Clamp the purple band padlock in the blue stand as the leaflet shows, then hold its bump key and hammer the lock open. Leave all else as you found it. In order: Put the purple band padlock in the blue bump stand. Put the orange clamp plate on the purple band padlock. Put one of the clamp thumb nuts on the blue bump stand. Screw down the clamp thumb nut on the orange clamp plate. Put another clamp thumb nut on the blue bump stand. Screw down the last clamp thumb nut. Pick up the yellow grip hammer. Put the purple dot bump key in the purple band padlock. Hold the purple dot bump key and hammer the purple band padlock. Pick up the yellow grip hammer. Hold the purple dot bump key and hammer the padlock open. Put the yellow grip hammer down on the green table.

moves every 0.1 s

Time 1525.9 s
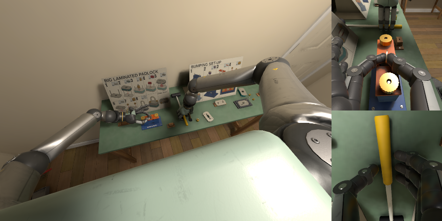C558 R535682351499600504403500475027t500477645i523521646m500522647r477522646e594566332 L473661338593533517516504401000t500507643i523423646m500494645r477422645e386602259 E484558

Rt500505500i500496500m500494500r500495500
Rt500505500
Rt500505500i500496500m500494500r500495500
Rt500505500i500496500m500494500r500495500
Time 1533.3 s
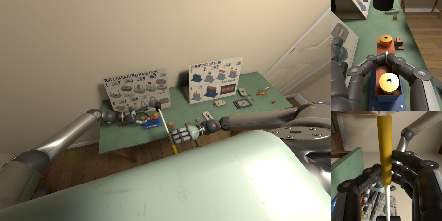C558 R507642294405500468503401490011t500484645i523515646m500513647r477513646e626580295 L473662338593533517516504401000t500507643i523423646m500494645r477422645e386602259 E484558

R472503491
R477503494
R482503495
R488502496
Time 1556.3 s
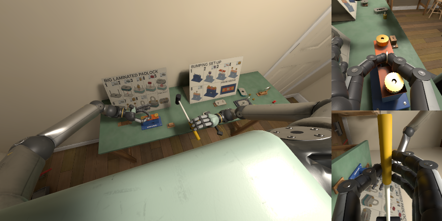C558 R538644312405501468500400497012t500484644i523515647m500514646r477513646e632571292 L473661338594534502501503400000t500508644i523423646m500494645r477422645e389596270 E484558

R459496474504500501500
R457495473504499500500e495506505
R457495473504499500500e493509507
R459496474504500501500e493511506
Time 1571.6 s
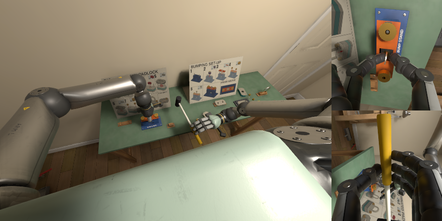C558 R540642307408509462493400494011t500484645i523514646m500514646r477513646e633565291 L474660337500600510524510403004t500514646i523407636m500493646r477407637e411569300 E484558

Li500507504r500507504
Li500507504r500507504
L499496500i500507504r500506503e501494502
L499493500i500507504r500506503e502488504
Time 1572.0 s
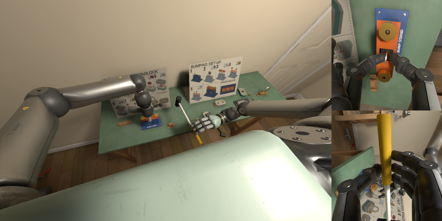C558 R540642307408509462493400494011t500484645i523514646m500514646r477513646e633565291 L474659337500600510524509403004t500514646i523415641m500493646r477415642e411569300 E484558

Ri500488496 L499488500i500506503r500505503e501485504
L499484500i500505502r500505502e501483504
L500482497e501481504
L500482497i500502501e501478504
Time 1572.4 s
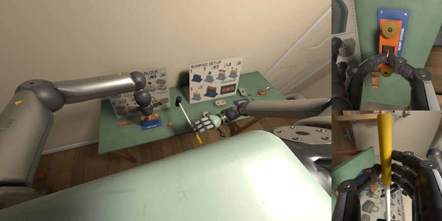C558 R540642307408509462493400494011t500484645i523515646m500514646r477513646e633565291 L474655337500599511524510403000t500508643i523422645m500495645r477422645e411562301 E484558

Lt500481490r500501500
L499497499t500486493i500501501m500522487r500501501
Lt500492497i500502501m500513494r500502501
Lt500493497i500501501r500501501
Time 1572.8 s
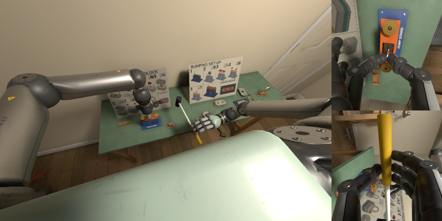C558 R540642307408509462493400494011t500484645i523515646m500514646r477513646e633565291 L474652337500599511524511403000t500509644i523423645m500495645r477423645e411558302 E484558

Lm500513494
Li500499500
hold
L499500498
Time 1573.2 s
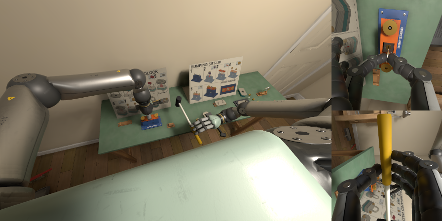C558 R540642307408509462493400494011t500484645i523515646m500514646r477513646e633565291 L474652337500599511524511403000t500509644i523422646m500495645r477423646e411558302 E484558

L499500498
hold
hold
L499499498500502500500
L499499498500505500500
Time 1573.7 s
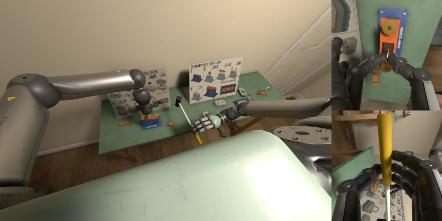C558 R540642307408509462493400494011t500484645i523515646m500514646r477513646e633565291 L474652337500599511523510403000t500509644i523422646m500495645r477423646e410559302 E484558

L499499499500510500500
L499499499500514500500
L499499498500519500500
L499499498500523500500
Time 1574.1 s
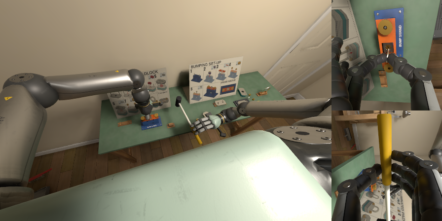C558 R540642307408509462493400494011t500484645i523515646m500514646r477513646e633565291 L474652337502599510503510401000t500509644i523422646m500495645r477423646e409558301 E484558

L498499499500528500500t500491496i500500499m500515492r500499499
L498499499500532500500t500489495m500518490e498492500
L498499499500535500500t500487494m500521488
L498499499500537500500t500485492m500524485
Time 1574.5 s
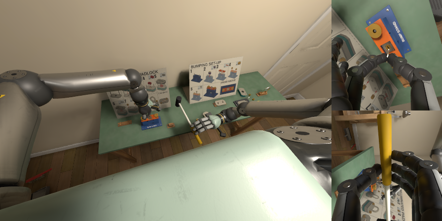C558 R540642307408509462493400494011t500484645i523515646m500514646r477513646e633565291 L474652337506599508457510410000t500509644i523423645m500495645r477423645e408555301 E484558

L498499499500540500500t500483491m500527483e501488501
L499499499500544499500t500481489m500529480
L499499500500545499500m500529481
L499499500501546500500t500481490
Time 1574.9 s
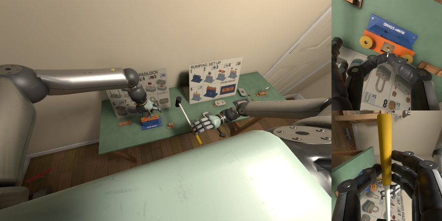C558 R540643307408509462493400494011t500484645i523515646m500514646r477513646e633565291 L473653337510599502412510454000t500508643i523422645m500495645r477422645e408551301 E484558

L499499500501546500500
L499499499500547500500e514484506
L499499500500545500500
L500499500500544500500
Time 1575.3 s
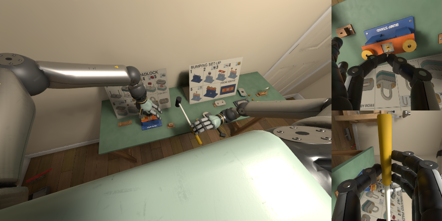C558 R540643307408509462493400494011t500484645i523515646m500514646r477513646e633565291 L473653338509599495403510521000t500508643i523422645m500495645r477422645e413545303 E484558

L500499499500542500500
L500498500501539500500
L499499499501536500500
L499499499500534500500e519487503
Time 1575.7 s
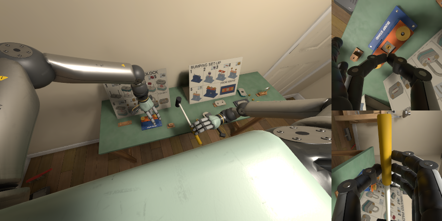C558 R540643307408509462493400494011t500484645i523515646m500514646r477513646e633565291 L473653338505599491432510572000t500508643i523422645m500495645r477422645e420540305 E484558

L500500499500529500500
L500499499500526500500
L500498499500521500500
L500499499500516500500
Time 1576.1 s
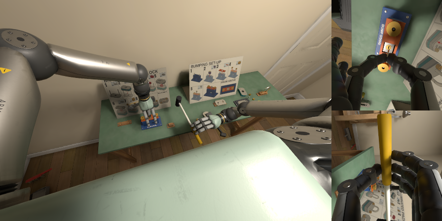C558 R540641307408509462493400494011t500484645i523515646m500514646r477513646e633564291 L473652338501599489465511593000t500508643i523422645m500495645r477422645e426535306 E484558

L499499499500511500500t500484492i500500501m500526484
L499500499500507500500t500490495i500501501m500518490r500502501
Lt500493497i500502501m500513493
Li500501500r500501500
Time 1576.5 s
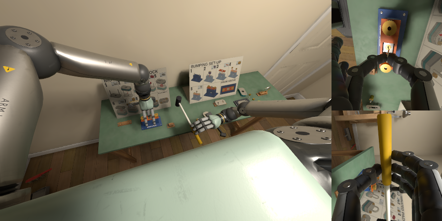C558 R540641307408509462493400494011t500484645i523515646m500514646r477513646e633564291 L473652338500599489476511596000t500509644i523423645m500495645r477423645e428534306 E484558

L499499498501500500500
Lr500499500
L499499498500500500500
hold
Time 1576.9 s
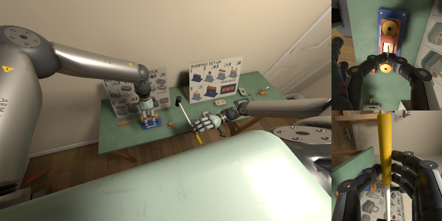C558 R540641307408509462493400494011t500484645i523515646m500514646r477513646e633564291 L473652338500599489476510597000t500509644i523423645m500495645r477423645e427534306 E484558

L500498499
L500494499500498500500
L499489498500495500500
L498488498500490500500
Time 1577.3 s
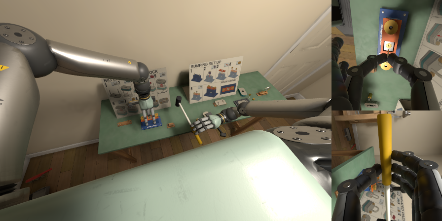C558 R540641307408509462493400494011t500484645i523515646m500514646r477513646e633564291 L473649338500599489471510595000t500509644i523423645m500495645r477423646e427533306 E484558

L499490498500486500500
L499493498500482500500
L499494498500477500500
L499494498500472500500
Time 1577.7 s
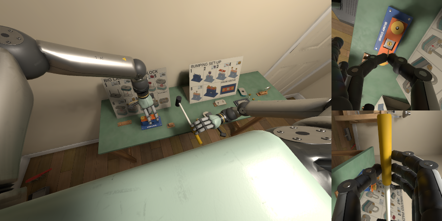C558 R540641307408509462493400494011t500484645i523515646m500514646r477513646e633564291 L473646338503599490443510581000t500509644i523423645m500495645r477423646e422533305 E484558

L498494498500468500500t500491496i500499500m500515492e487506498
L498495498500466500500t500489495m500518490e485506497
L499496498500462500500t500487494m500521488e486509497
L499497497500459500500t500484492m500524485e483512496
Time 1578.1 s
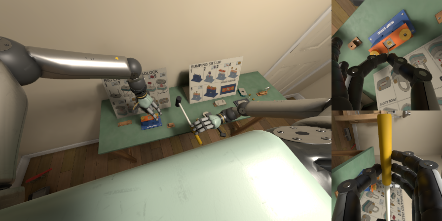C558 R540642307408509462493400494011t500484645i523515646m500514646r477513646e633565291 L473645338508599493409510540000t500509644i523422645m500495645r477423646e415536303 E484558

L499497498500457500500t500482491m500526483
L500499497500456500500t500481489m500529480
L500499497500455500500t500481490e490512497
L500499497500454500500
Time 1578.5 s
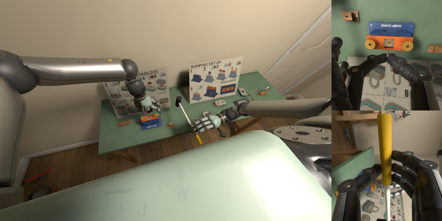C558 R540642307408509462493400494011t500484645i523515646m500514646r477513646e633565291 L473644337510599500404510474000t500508644i523422645m500495645r477423646e409542301 E484558

L500499497501454500500
L500500498501455500500e496510499
L500501498500456499500
L500502499500457499500
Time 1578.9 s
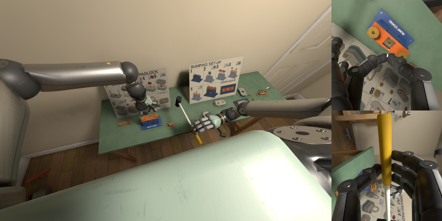C558 R540642307408509462493400494011t500484645i523515646m500514646r477513646e633565291 L474645337508599507441510420000t500508644i523422645m500495645r477423646e406547301 E484558

L500503498500461500500
L501503498500464500500e508508504
L501504498500467500500
L500504499500471500500
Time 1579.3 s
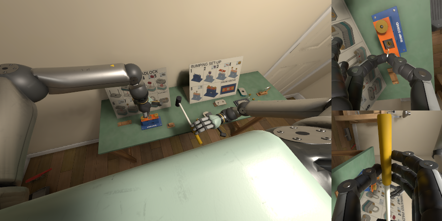C558 R540641307408509462493400494011t500484645i523515646m500514646r477513646e633564291 L474646337503599510490510401000t500508644i523422645m500495645r477423646e408551301 E484558

L500505499500474500500
L499506499500478500500
L499507498501483500500
L499509498501489500500
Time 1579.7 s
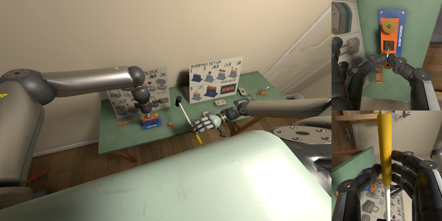C558 R540641307408509462493400494011t500484645i523515646m500514646r477513646e633564291 L474649337500599511520511403000t500508644i523422645m500495645r477423646e410555302 E484558

L500510498500494500500t500484491i500501500m500526483
L500506499t500490495i500502501m500518490r500501500
L499502499500499500500t500493497m500513493
L499500498
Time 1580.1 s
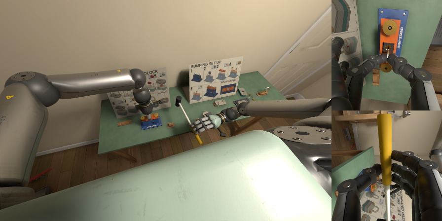C558 R540641307408509462493400494011t500484645i523515646m500514646r477513646e633564291 L474652337499599511524510403000t500509644i523424646m500495645r477424646e411557302 E484558

L499499498i500499500r500499500
Li500499499
L498499500499499500500
L497500501498498500500
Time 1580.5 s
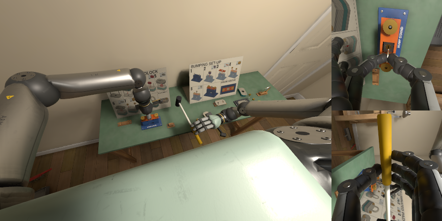C558 R540641307408509462493400494011t500484645i523515646m500514646r477513646e633564291 L474652338499600509525509404000t500509644i523423645m500495645r477423646e411557302 E484558

L497502500498498500500
L498503499
L499503498
L500502498
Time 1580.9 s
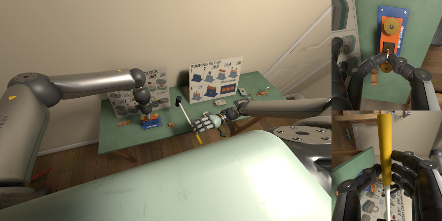C558 R540641307408509462493400494011t500484645i523515646m500514646r477513646e633564291 L473653338499600508526508404000t500509644i523423645m500495645r477423646e411558302 E484558

hold
Lt500490495m500516491
Lt500488494m500519489
Lt500486493m500522487
